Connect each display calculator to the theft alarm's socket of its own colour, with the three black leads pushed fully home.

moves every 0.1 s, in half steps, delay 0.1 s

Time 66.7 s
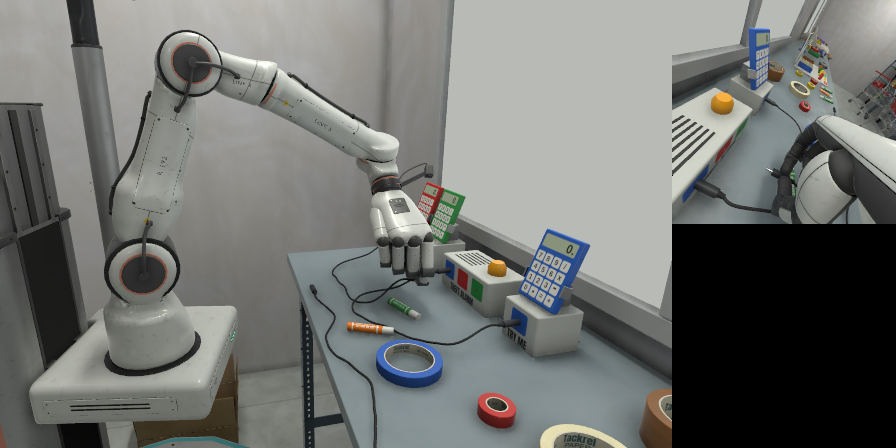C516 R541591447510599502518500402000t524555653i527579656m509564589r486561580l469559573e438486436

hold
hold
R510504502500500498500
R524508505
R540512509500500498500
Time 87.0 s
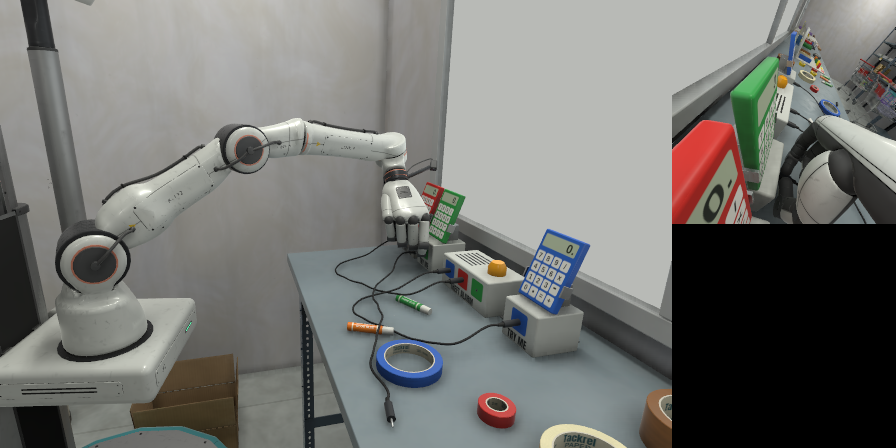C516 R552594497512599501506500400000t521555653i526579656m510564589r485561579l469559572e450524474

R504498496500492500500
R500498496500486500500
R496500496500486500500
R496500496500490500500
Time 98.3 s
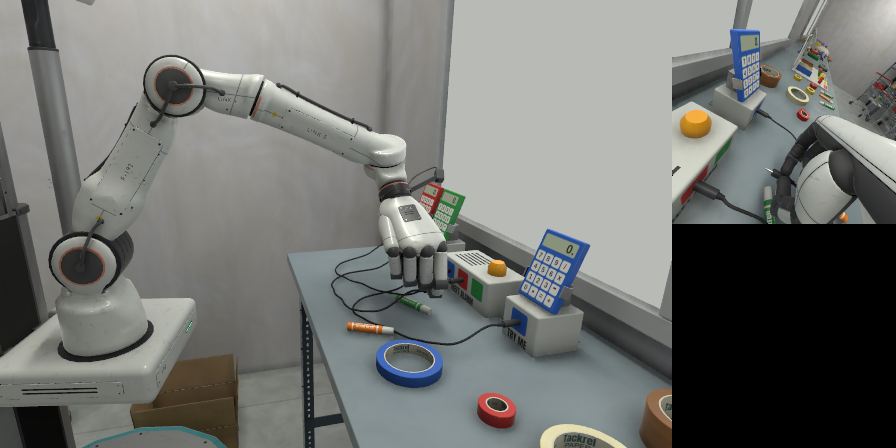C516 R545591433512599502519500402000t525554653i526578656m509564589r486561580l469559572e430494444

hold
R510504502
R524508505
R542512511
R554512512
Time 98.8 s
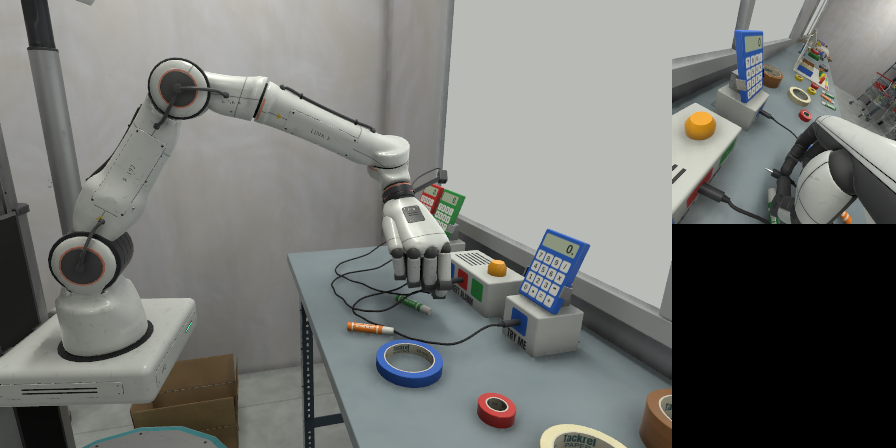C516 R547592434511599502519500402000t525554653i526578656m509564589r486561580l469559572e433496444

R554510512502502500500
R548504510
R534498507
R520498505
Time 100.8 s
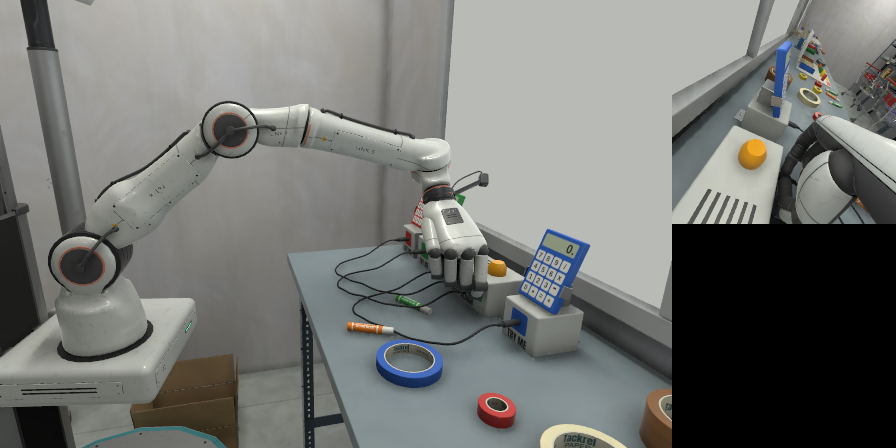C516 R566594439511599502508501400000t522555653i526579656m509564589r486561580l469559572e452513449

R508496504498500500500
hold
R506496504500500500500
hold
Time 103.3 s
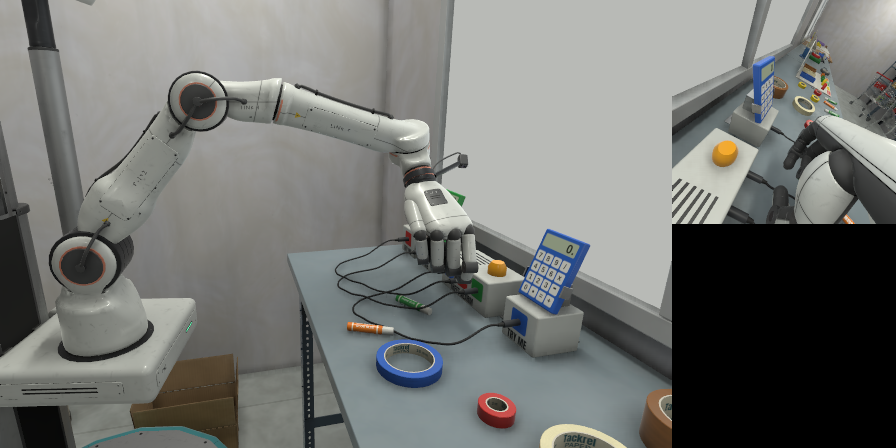C516 R555583436512599502518500402015t524540654i525593656m509561602r486558589l469556578e437498445

R403464475r500500503l500500503
R409468477
R419472481l501501502
R441480486
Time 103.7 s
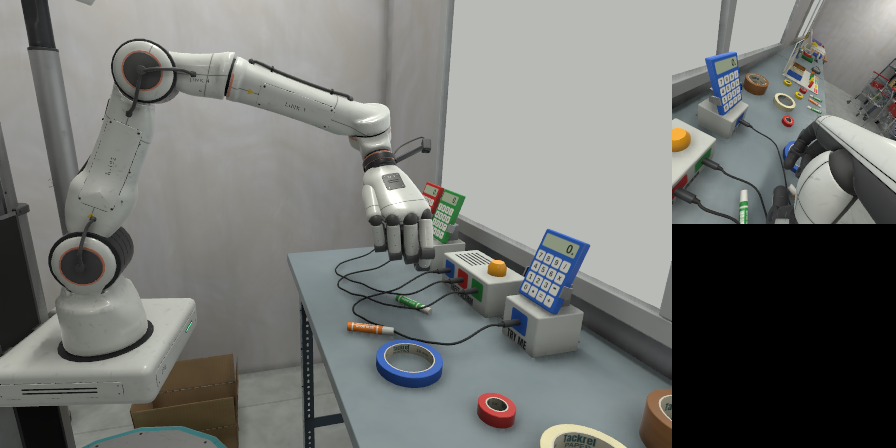C516 R534575431513599503518500402015t524541655i525593656m509562605r486557594l470555583e416487441

R462488491l500501501
R482494495l500500501
hold
hold
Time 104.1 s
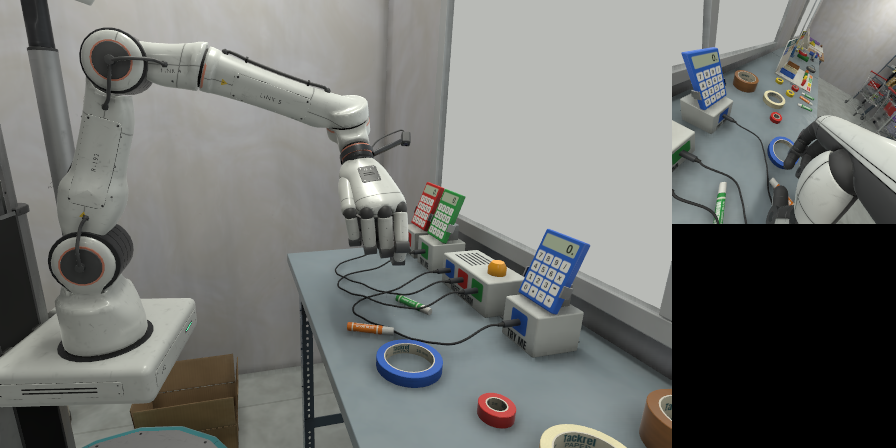C516 R525572429512599502518500402015t524541655i525593656m509562605r486557594l470555584e408485439

hold
hold
hold
hold
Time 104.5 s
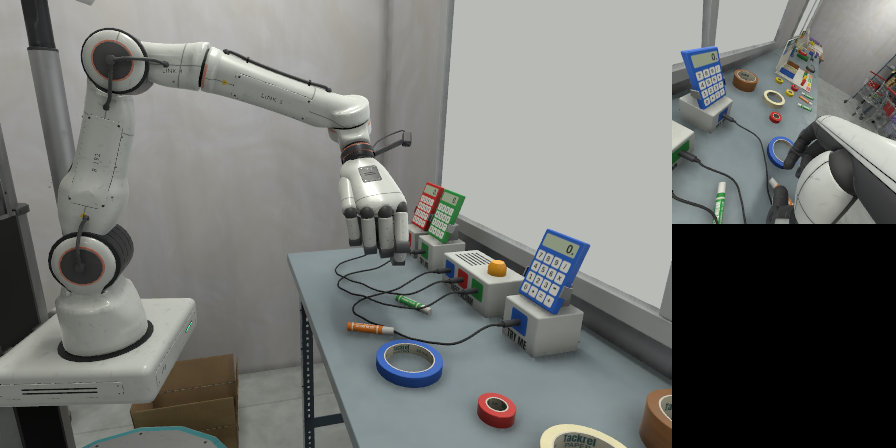C516 R526572429512599502517500402015t524541655i525593656m509562605r486557594l470555584e408485439

hold
hold
hold
hold
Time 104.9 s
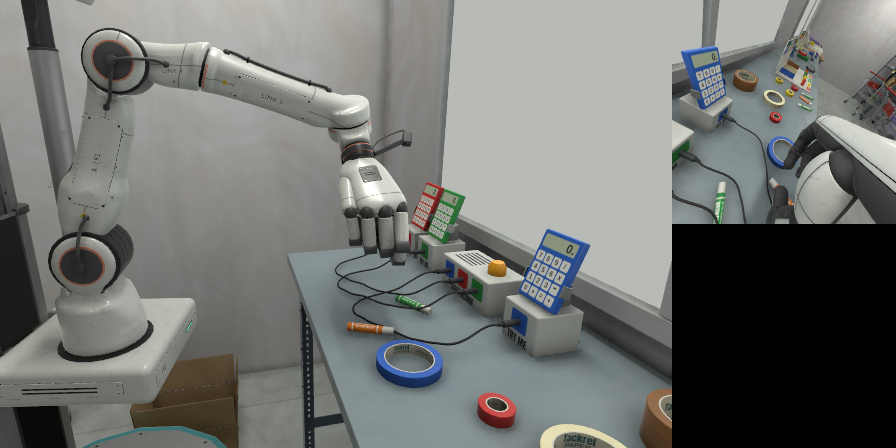C516 R526572429512599502517500402015t524541655i525593656m509562605r486557594l470555584e408485439

hold
hold
hold
hold
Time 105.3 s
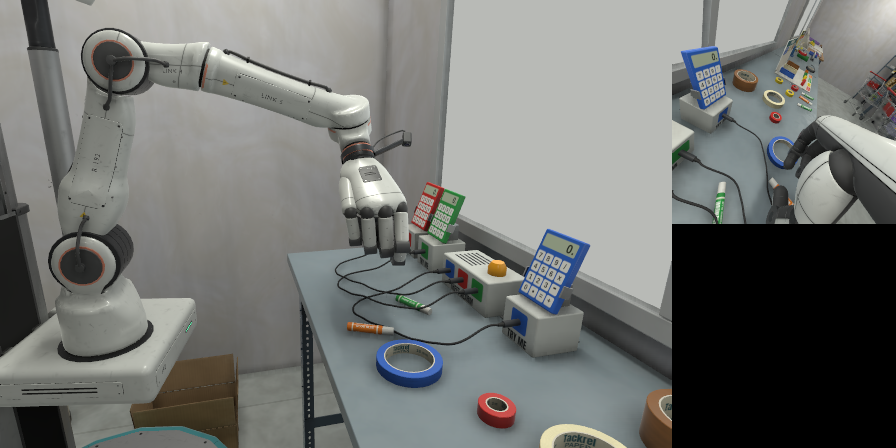C516 R526572429512599502517500402015t524541655i525593656m509562605r486557594l470555584e408485439

done
